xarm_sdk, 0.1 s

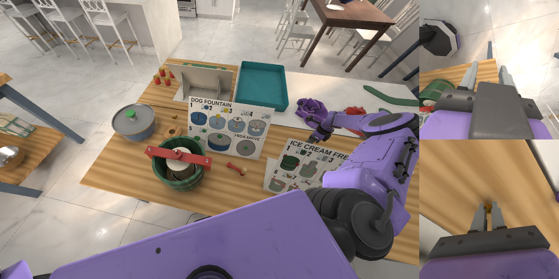R 368 -699 32, 1 0 -100, 46 -89 0, 15. L 367 638 327, 0 0 -100, 78 63 0, 49. Base. Head -16 58. Camera 118 -20 739, 52 -15 -84, -28 -96 0
right.set_servo_cartesian([368.1, -699.3, 31.5, 179.8, -0.5, 27.6])
right.set_gripper_position(138)
left.set_servo_cartesian([367.1, 638.5, 327.2, -180.0, 0.0, 128.7])
left.set_gripper_position(445)
base.move(0.0, 0.0, 0.0)
head.move(-16.0, 57.5)

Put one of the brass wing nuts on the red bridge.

right.set_servo_cartesian([369.0, -691.2, 78.8, 180.0, -0.2, 27.8])
right.set_gripper_position(1)
left.set_servo_cartesian([366.7, 638.9, 327.1, -180.0, 0.0, 128.7])
